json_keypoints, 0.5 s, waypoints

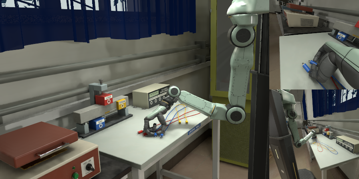R 535 -23 850, 6 42 -90, 100 -10 2, 3, tips 22 38 129, 24 67 131, 8 52 90, -13 49 79. Base. Camera 822 1206 1387, -15 -96 -22, -98 17 -6
{"arm": {"points": [527.5, -74.3, 958.3, 523.9, -22.3, 849.6, 546.3, -24.4, 850.2], "thumb": [22.3, 38.2, 128.7], "index": [24.5, 67.4, 131.1], "middle": [7.7, 52.4, 89.6], "ring": [-13.4, 48.5, 79.3]}, "base": [0.0, 0.0, 0.000]}

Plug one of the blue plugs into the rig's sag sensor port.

{"arm": {"points": [528.6, -75.0, 967.9, 523.7, -22.0, 859.9, 544.0, -23.9, 860.0], "thumb": [23.3, 50.3, 123.4], "index": [26.7, 56.0, 124.7], "middle": [8.5, 52.7, 82.5], "ring": [-13.4, 48.5, 72.8]}, "base": [-0.2, 0.0, 0.000]}
